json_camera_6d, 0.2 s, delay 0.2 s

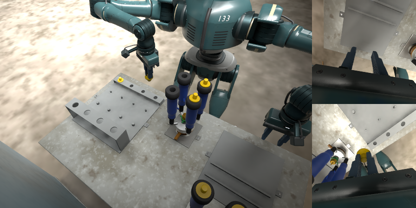R -31 -131 806, 5 62 78, -52 -65 55, 15. L 405 122 634, 5 64 76, -86 -37 36, 40. Base. Camera 1537, -5 -64 -77
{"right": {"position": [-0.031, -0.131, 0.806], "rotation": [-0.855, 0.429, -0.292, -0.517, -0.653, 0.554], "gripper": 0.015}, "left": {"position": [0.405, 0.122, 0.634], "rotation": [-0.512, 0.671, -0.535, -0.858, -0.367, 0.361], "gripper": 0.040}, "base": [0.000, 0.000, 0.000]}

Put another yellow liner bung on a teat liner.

{"right": {"position": [0.013, -0.122, 0.710], "rotation": [-0.854, 0.429, -0.294, -0.518, -0.650, 0.556], "gripper": 0.008}, "left": {"position": [0.405, 0.122, 0.634], "rotation": [-0.512, 0.671, -0.535, -0.858, -0.368, 0.360], "gripper": 0.040}, "base": [0.000, 0.000, 0.000]}
